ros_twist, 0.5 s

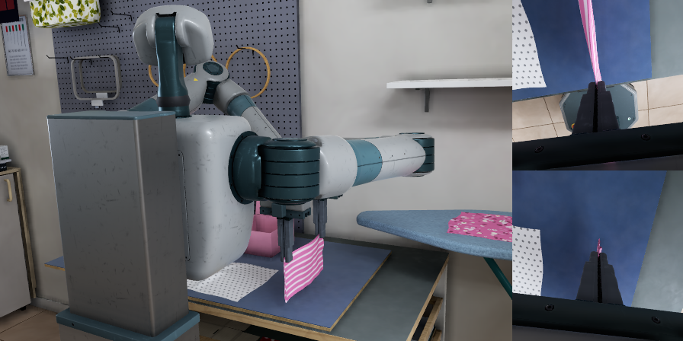R 636 -59 161, 0 0 -100, -2 -100 0, 2. L 417 -54 162, 0 0 -100, -2 -100 0, 2. Base. Camera -723 -638 657, 85 50 -20, 50 -87 -4

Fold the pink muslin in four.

right_twist: {linear: {x: -0.025, y: -0.046, z: -0.001}, angular: {x: 0.00, y: 0.00, z: 0.00}}
right_gripper: {position: 0.001}
left_twist: {linear: {x: -0.025, y: -0.046, z: 0.000}, angular: {x: 0.00, y: 0.00, z: 0.00}}
left_gripper: {position: 0.005}
cmd_vel: {linear: {x: 0.000, y: 0.000}, angular: {z: 0.000}}
